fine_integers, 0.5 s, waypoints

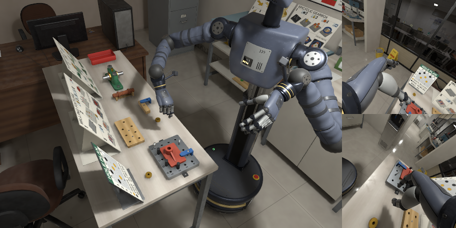R 448 -245 133, 3 0 -100, 31 95 0, 22, tips 15 21 125, 16 72 125, 7 44 74, -10 40 66, -21 39 59. L 517 165 436, 46 -69 -56, -84 -55 -1, 96, tips 15 12 123, 21 -106 124, 4 -106 125, -13 -107 122, -28 -104 102. Camera 1145 386 995, -56 -48 -68, -68 74 3
44831,-24466,13340,4895,30755,-10,2196,1498,2092,12465,1555,7201,12546,653,4375,7427,-997,4008,6605,-2114,3910,5918,51725,16462,43646,21461,-11731,11476,9600,1502,1196,12309,2112,-10564,12424,398,-10617,12530,-1256,-10691,12154,-2815,-10436,10223

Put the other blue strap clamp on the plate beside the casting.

38674,-42617,12348,4926,30909,-58,2152,1488,2081,12463,1553,7191,12543,650,4392,7371,-1004,3999,6556,-2078,3916,5926,51709,16494,43648,21478,-11723,11479,9600,1501,1195,12310,2112,-10562,12425,398,-10616,12531,-1257,-10691,12154,-2815,-10435,10223
